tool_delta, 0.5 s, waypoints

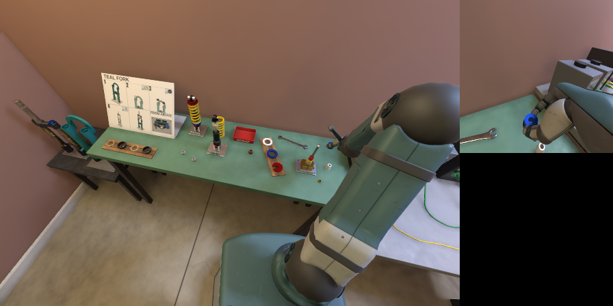R 469 649 534, -19 87 46, 92 0 39, 12, tips 15 26 124, 16 62 125, 6 45 63. Base. Camera 798, 0 80 60, 100 0 0

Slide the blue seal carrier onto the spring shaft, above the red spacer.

R531432436504500494488t501510498i501491497m500500500
